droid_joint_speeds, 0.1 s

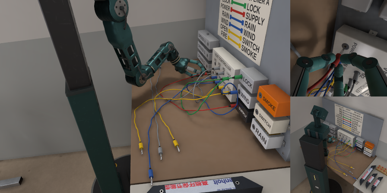R joints -30 7 104 -24 -91 68, 533 63 73, 76 -55 -35, 16 -36 92, 13, tips 0 -16 153, 10 6 151, -14 8 153. Torso joints 677. Base. Camera -55 -872 605, 21 83 -52, 94 -31 -11

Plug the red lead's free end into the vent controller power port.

[0.08, 0.08, -0.08, 0.03, 0.03, -0.07, 1.00, 0.000, 0.000, 0.000, 0.000, 0.000, 0.000, 0.000, 0.000, 0.000, 0.000, 0.000, 0.000, 0.00]
